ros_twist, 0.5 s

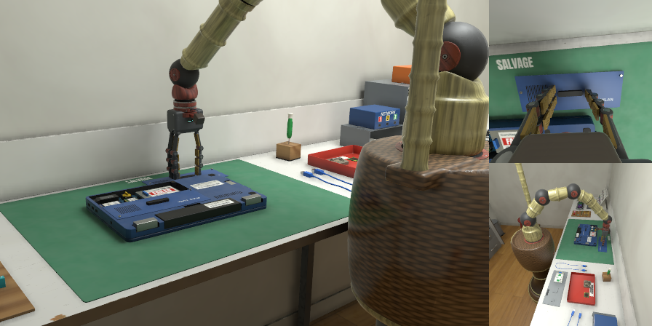R 695 200 27, -1 -1 -100, -4 -100 1, 64. Base. Camera -498 965 448, 74 -61 -27, -63 -78 2

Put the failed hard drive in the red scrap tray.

twist: {linear: {x: -0.021, y: 0.038, z: 0.104}, angular: {x: 0.01, y: -0.01, z: 0.00}}
gripper: {position: 0.018}
cmd_vel: {linear: {x: 0.000, y: 0.000}, angular: {z: 0.000}}
